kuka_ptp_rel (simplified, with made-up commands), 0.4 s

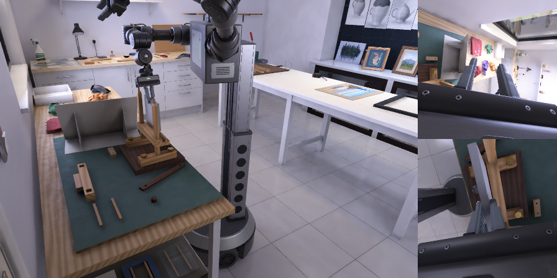R joints 92 -3 -92 103 -70 2 -89, 390 110 315, -9 30 -95, 96 27 0, 12. L joints 151 60 -117 108 -42 25 0, 551 282 716, 60 -62 -51, 1 -63 78, 37. Torso joints 918. Base. Camera 463 1443 736, -24 -87 -43, -96 26 1

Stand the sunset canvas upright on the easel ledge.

R: PTP_REL {A1 -0.72, A2 -0.13, A3 -0.71, A4 -0.19, A5 0.34, A6 -0.96, A7 -0.39}
R: GRIP(0.0)
L: PTP_REL {A1 -0.01, A2 0.05, A3 -0.02, A4 -0.03, A5 0.00, A6 0.04, A7 -0.06}
